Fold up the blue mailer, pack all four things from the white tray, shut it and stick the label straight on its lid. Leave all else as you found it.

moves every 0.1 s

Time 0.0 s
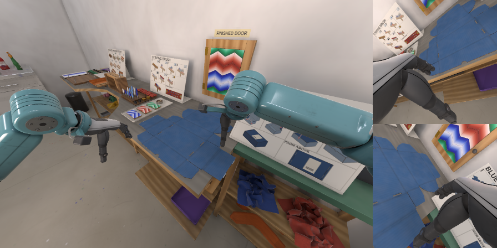C536 R536578341500600500532500595096t515488623i521606624m504606625e589543278 L440584329500600500468500405096t515512623i521394624m504394625e380577276 E519536

hold
E491510
E470534
E446561
E433576
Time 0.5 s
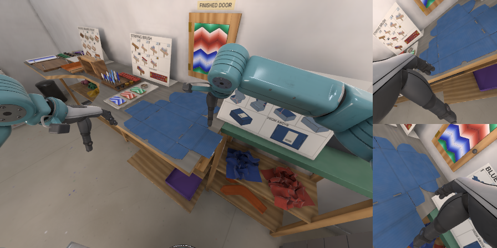C546 R520575346500600500517500598096t515488623i521606624m504606625e581540291 L427581320500600500482500402096t515512623i521394624m504394625e375574259 E510546

E438570
E460545
hold
hold
hold
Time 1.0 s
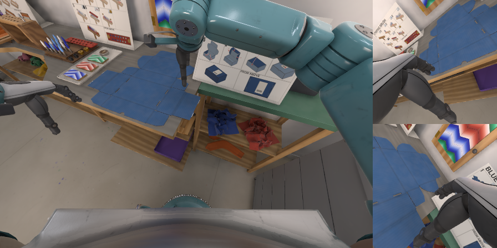C557 R499572349500600500500500600096t515488623i521606624m504606625e569536306 L412578307500600500500500400096t515512623i521394624m504394625e372570238 E500557

hold
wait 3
B500505497
B501514493
B502524488
B503533484
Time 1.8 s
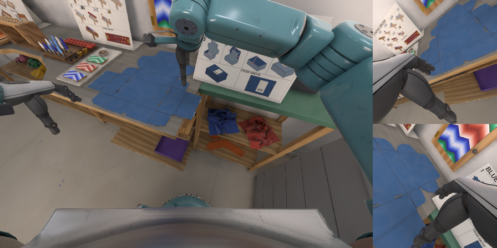C557 R499572349500600500500500600096t515488623i521606624m504606625e569536306 L412578307500600500500500400096t515512623i521394624m504394625e372570238 E500557

B504540479
B505547476
B506553473
B507558470
B507562468
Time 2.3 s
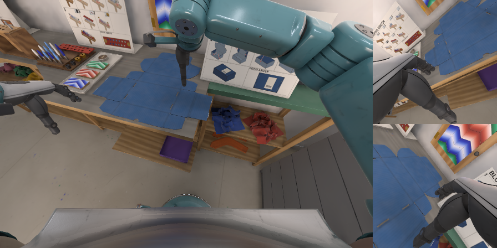C557 R499572349500600500500500600096t515488623i521606624m504606625e569537306 L412578307500600500500500400096t515512623i521394624m504394625e372570238 E500557

B507565466
B508567465
B508567465
B507566466
B507563468
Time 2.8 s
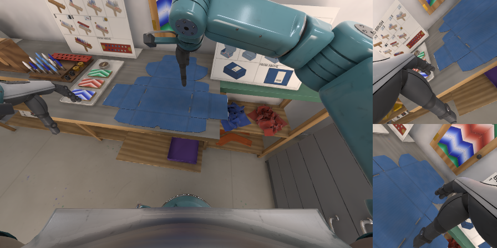C557 R499572349500600500500500600096t515488623i521606624m504606625e570536306 L412578307500600500500500400096t515512623i521394624m504394625e372570238 E500557

B507560470
B506555471
B505549474
B504543478
B503535482
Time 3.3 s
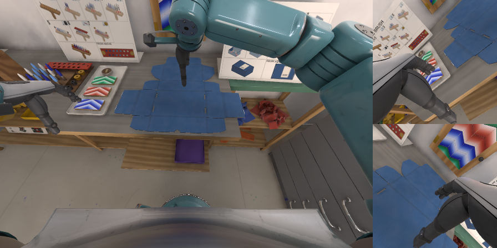C557 R499572349500600500500500600096t515488623i521606624m504606625e570536306 L412578307500600500500500400096t515512623i521394624m504394625e372570238 E500557

B503527486
B502518491
B501509495
hold
hold
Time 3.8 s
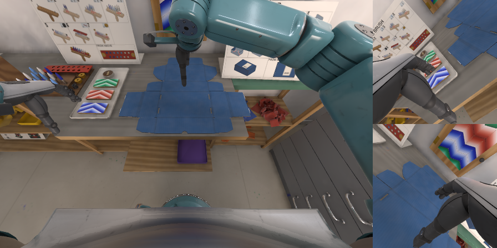C557 R499572349500600500500500600096t515488623i521606624m504606625e570536306 L412578307500600500500500400096t515512623i521394624m504394625e372570238 E500557

hold
hold
hold
hold
R500499500 L500499500
R500494499e498504499 L500495500e499494498
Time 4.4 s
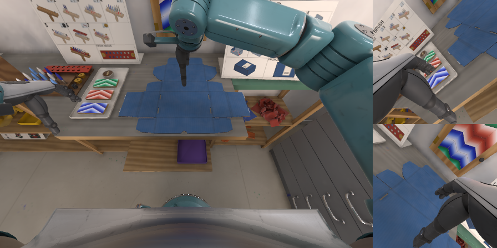C557 R499572349500600500500500600096t515488623i521606624m504606625e569536306 L412578307500600500500500400096t515512623i521394624m504394625e372570238 E500557

R500487499e495504497 L500488499e499485496
R500480499501500500500e494499494 L500480499501500500500e498476495
R500475499e493494493 L500475499e497470496
R500473500e492491493 L500473499e496467497
R500477500e493489493 L500476500e497470497
